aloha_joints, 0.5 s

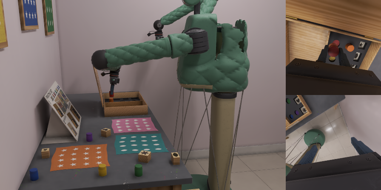R joints 36 137 -50 140 113 -61 11, 322 -587 392, 0 0 -100, 0 -100 0, 110. L joints 81 11 -101 102 -111 82 -72, 657 -174 119, 16 4 -99, 25 -97 0, 32. Torso joints 747. Base. Camera 223 1929 635, 9 -97 -24, -100 -9 -1
[1.417, 0.196, -1.763, 1.775, -1.937, 1.436, -1.252, 0.29, 0.625, 2.383, -0.867, 2.445, 1.968, -1.065, 0.200, 1.00, 0.747, 0.000, 0.000, 0.000]

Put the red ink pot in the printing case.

[1.378, 0.156, -1.788, 1.703, -1.975, 1.398, -1.265, 0.22, 0.626, 2.384, -0.867, 2.446, 1.968, -1.064, 0.201, 1.00, 0.747, 0.000, 0.000, -0.001]
